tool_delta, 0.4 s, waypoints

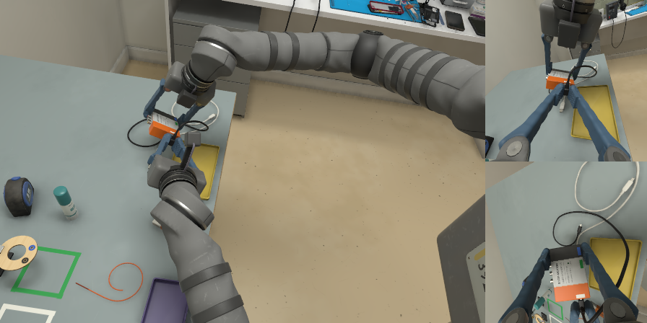R -120 596 618, -46 87 16, 88 47 2, 64. L -90 575 514, -20 35 92, 89 46 2, 9. Camera 1500, 9 77 64, 99 -11 0

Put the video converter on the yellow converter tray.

R490501496500498500488 L499500490500500500492
